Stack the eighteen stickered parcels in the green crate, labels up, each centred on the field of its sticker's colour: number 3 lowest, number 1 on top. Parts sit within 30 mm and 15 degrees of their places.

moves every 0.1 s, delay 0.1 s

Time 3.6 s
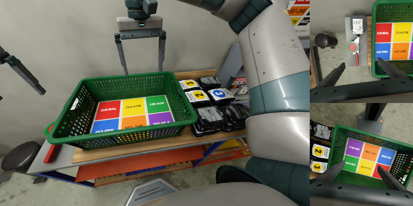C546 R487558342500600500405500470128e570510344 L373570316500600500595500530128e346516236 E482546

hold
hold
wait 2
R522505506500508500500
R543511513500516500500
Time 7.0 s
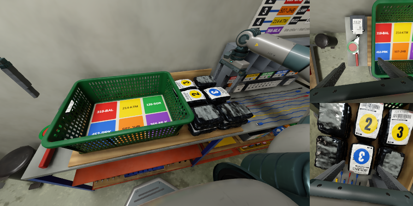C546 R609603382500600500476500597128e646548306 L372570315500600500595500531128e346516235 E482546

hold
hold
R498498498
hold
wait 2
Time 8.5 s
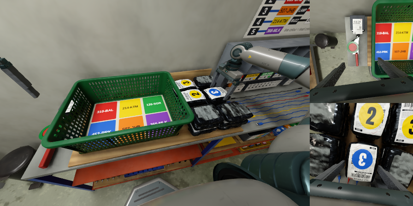C546 R609620381501600500477500597128e647551305 L372570315500600500595500531128e346516235 E482546

R500515499
hold
hold
hold
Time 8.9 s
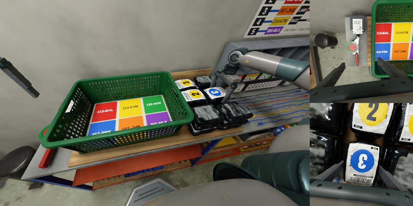C546 R609624381500600500477500597128e647552305 L372570315500600500595500531128e346516235 E482546

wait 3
R500498499
hold
hold
R500498499500500500460
R500499499500500500460
R500499499500500500490
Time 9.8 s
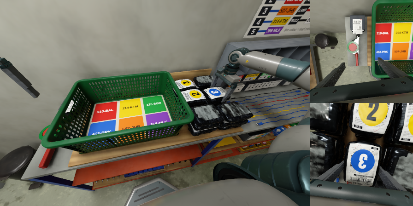C546 R609624381500600500477500597122e648552305 L372570315500600500595500531128e346516235 E482546

R500499499500500500490
R500487499500500500490 L499500496500496500500
R500465499 L499502490500489500500
R498443499 L498504485500482500500
R496429498 L497506481500477500500
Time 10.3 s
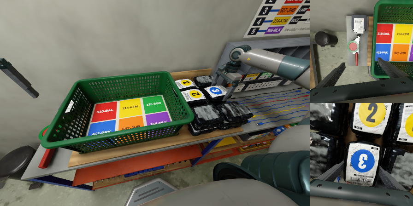C547 R609615381500600500477500597122e647550304 L371570312500600500591500540128e345517232 E482546

R489428495500498500500 L496506480500476500500
R479433492500495500500 L496506481500476500500
R464446488500491500500 L497506481500476500500e496503484
R450462484500488500500e487482516 L497506481500476500500e496503484
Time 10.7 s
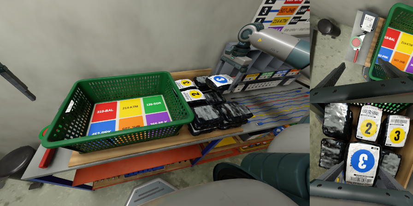C546 R604594379500600500473500596122e645545307 L371572307500600500576500564128e343519227 E482546

R439477480500486500500e485484518 L497506480500476500500e497502484
R434489478500485500500e483486520 L497506481500476500500
R432495477500484500500e481488522 L497506481500476500500
R432497477499484501500e477487525 L497506481500476500500
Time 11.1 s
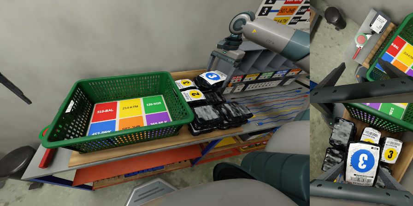C546 R583589373501600501457500590122e641541313 L370575301500600500555500583128e342520221 E482546

R432498477499484501500 L498506481500476500500
R432498477499484501500 L498506480500476499500
R432498477500484501500 L498505481500476499500
R432498477500484501500 L497505481500476500500
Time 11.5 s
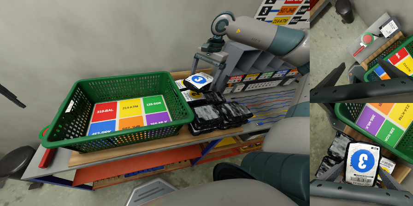C546 R560588366501600500441500581122e632536322 L369577294500600500529500596128e341523215 E482546

R432498477500484501500e460486532 L497506481500476500500
R432498477500484501500e455484532 L498506481500476500500
R432498477500484500500e451483532 L498506481500476500500
R432499477500484500500e448485531 L498506481500476500500
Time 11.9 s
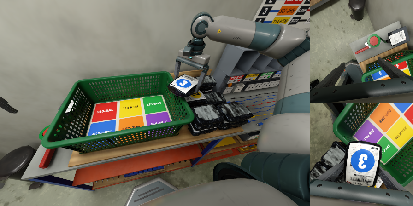C546 R538588359501600501427500568122e618531333 L368579288500600500501500600128e340527210 E482546

R432498477499484501500e445487530 L498504484500479500500
R433499477499484501500e441489528 L499503488500485500500
R433498478499484501500e440489525 L500501493500492500500
R433498478500484501500e436491523
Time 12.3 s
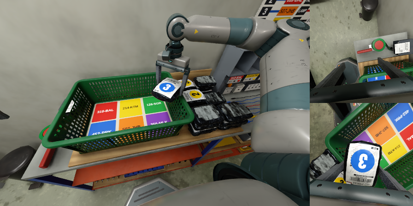C546 R515589352501600500416501554122e599527343 L368581284500600500481500598128e339529206 E482546

R433498478500484501500e435492520
R433498477500484501500e434491516
R434498477500484501500
R434498478500485501500
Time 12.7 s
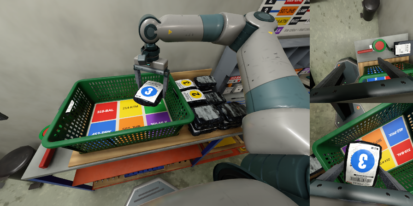C546 R492589344501600500407501537122e577523349 L368581284500600500481500598128e339529205 E482546

R434498478500484501500
R434498478500484501500
R435498478500484501500e431499499
R435498477500485501500e431499495
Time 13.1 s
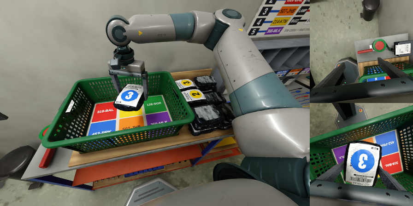C546 R470589337501600500402501519122e553523350 L368581284500600500481500598128e339529205 E482546

R435498477500485501500e431500491
R434498477500484501500e431502488
R434498478501484501500e432503484
R434498479501484501500e433504481
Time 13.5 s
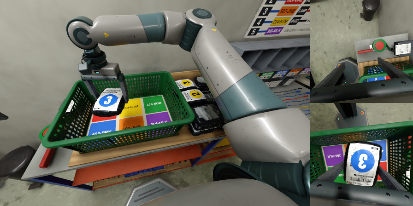C546 R447589330501600500400501501122e530523347 L368581284500600500481500598128e340529206 E482546

R437504479501485501500e436509479
R441515480500486501500e440516479
R453532484500489501500e452524484
R470548490500493501500
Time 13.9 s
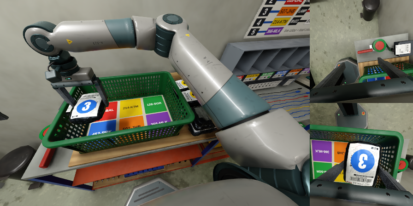C546 R426593324501600500401501484122e510527340 L368581284500600500481500598128e340529206 E482546

R486560496500496501500
R496566499
R501568500
R502569500
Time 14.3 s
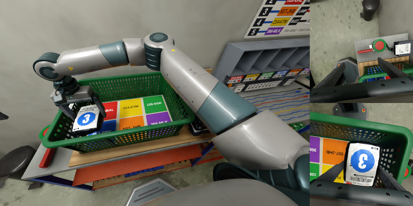C546 R422615322500600500402500481122e505540341 L368581284500600500481500598128e340529206 E482546

R502556499
R502534499
hold
R502500499
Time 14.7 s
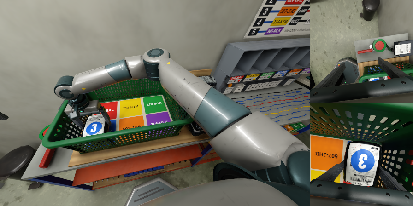C546 R422630322500600500402500481122e505549341 L368581284500600500481500598128e340529206 E482546

hold
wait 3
L502498499
R503498499 L502497498
hold
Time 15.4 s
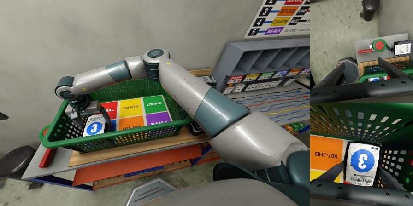C546 R422630322500600500402500481122e505549341 L368581284500600500481500598128e340529206 E482546

hold
L502499499
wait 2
R501510500
R500523500
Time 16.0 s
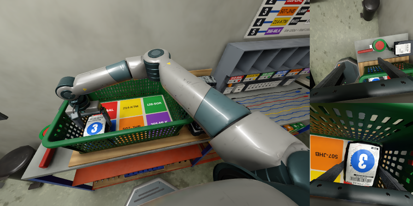C546 R423630322500600500402500481122e505550342 L368581284500600500481500598128e340529206 E482546

R500530500
R500527500
R501521500
R502516500
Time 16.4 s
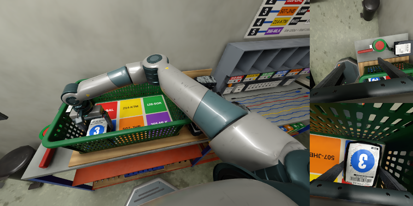C546 R423640323500600500402500481122e504556341 L368581284500600500481500598128e340529206 E482546

R501509499 L502498499
hold
hold
hold
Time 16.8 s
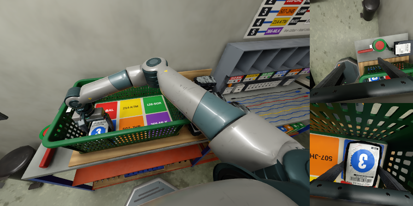C546 R422642323500600500402500481122e503557341 L368581284500600500481500598128e340529206 E482546

R501505499500500500510
hold
hold
R502499499
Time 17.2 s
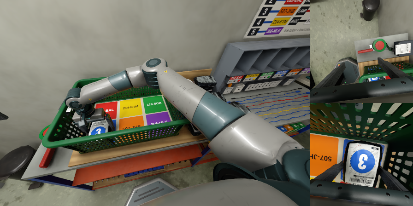C546 R422644323500600499402500481128e504558341 L368581284500600500481500598128e340529206 E482546

R502495499
R502476499
R501455500
R501437500
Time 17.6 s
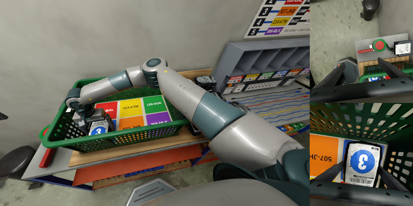C546 R423640323500600500402500481128e504554341 L368580284500600500481500598128e340529206 E482546

R501431500
R501428499e501456496
R502428499500500500500
R505429499500501500500
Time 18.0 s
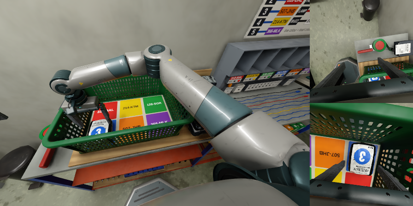C546 R422618323500600500402500481128e506540341 L368581284500600500481500598128e340529206 E482546

R511432499500503500500
R525439501500507500500
R540449502500512500500
R555466504500516500500
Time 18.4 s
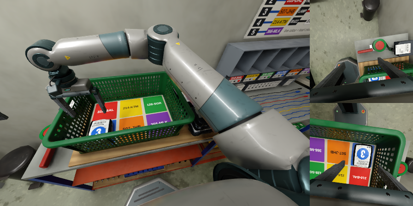C546 R427596323500600500401500485128e513527342 L368581284500600500481500598128e340529206 E482546

R564482505500519500500
R570494505499521499500e561489517
R572499505499522499500
R572501504499522499500
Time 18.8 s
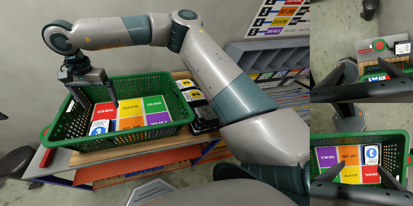C546 R447589325499600501400499507128e533521347 L368581284500600500481500598128e340529206 E482546

R572502504499522499500
R572502504499522499500
R572502505499522499500e568496502
R572502505500522499500e570498499
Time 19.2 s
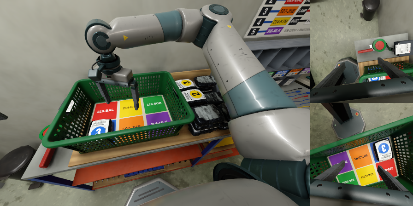C546 R471589327499600500405499532128e556520350 L368580284500600500481500598128e340529206 E482546

R572502505500522499500e571499495
R573502504500522499500e572502491
R573501504499522499500
R572501504499522499500
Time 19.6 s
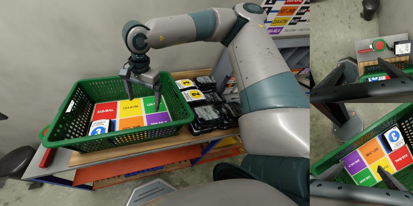C546 R495590328499600501417499555128e581520347 L368581284500600500481500598128e339529206 E482546

R572501505499522499500
R572502505500522499500e573512474
R572502505500522500500e572513468
R572501504500522500500e571515463
